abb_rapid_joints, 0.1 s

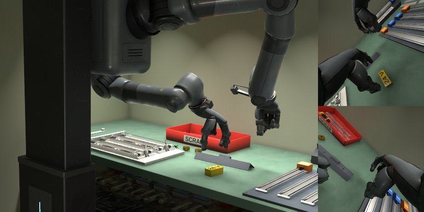R joints 76 93 -125 119 1 -21 101, 486 -315 991, -1 0 -100, 98 18 -1, 19, tips 17 22 107, 26 71 109, 6 44 74, -13 40 67. L joints 37 2 -85 93 -1 -88 86, 368 -201 958, -1 0 -100, -98 20 1, 71, tips 17 -3 123, 27 -90 125, 6 -90 124, -13 -40 66. Torso joints 825. Base. Camera -889 -1035 1331, 75 64 -16, 65 -76 2
T_ROB_R: MoveAbsJ [75.7,92.6,-124.8,118.9,0.9,-21.0,100.6], vmax, fine, tool0;
T_ROB_R: g_MoveTo 19.4;
T_ROB_R: Set_thumb [17.4,21.6,107.3];
T_ROB_R: Set_index [26.2,71.5,108.8];
T_ROB_R: Set_middle [5.6,43.6,74.4];
T_ROB_R: Set_ring [-13.1,39.9,66.6];
T_ROB_L: MoveAbsJ [36.8,1.7,-85.0,93.2,-1.0,-87.7,85.7], vmax, fine, tool0;
T_ROB_L: g_MoveTo 70.5;
T_ROB_L: Set_thumb [16.8,-3.0,123.4];
T_ROB_L: Set_index [27.5,-89.8,124.9];
T_ROB_L: Set_middle [5.6,-90.1,124.4];
T_ROB_L: Set_ring [-13.1,-40.1,66.4];
Set_torso [825.1];
Set_base [0.0,0.0,0.0];

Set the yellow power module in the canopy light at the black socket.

T_ROB_R: MoveAbsJ [75.7,92.3,-124.8,118.8,0.9,-21.1,100.7], vmax, fine, tool0;
T_ROB_R: Set_thumb [17.3,21.5,107.3];
T_ROB_R: Set_index [26.5,71.8,109.0];
T_ROB_R: Set_middle [5.6,43.4,73.8];
T_ROB_R: Set_ring [-13.2,40.1,66.4];
T_ROB_L: MoveAbsJ [37.0,-1.1,-86.7,90.0,-1.0,-88.9,90.0], vmax, fine, tool0;
T_ROB_L: g_MoveTo 70.1;
T_ROB_L: Set_thumb [16.7,-3.1,123.4];
T_ROB_L: Set_index [27.6,-90.1,124.4];
T_ROB_L: Set_middle [5.6,-89.9,124.4];
T_ROB_L: Set_ring [-13.1,-40.1,66.5];
Set_torso [826.0];
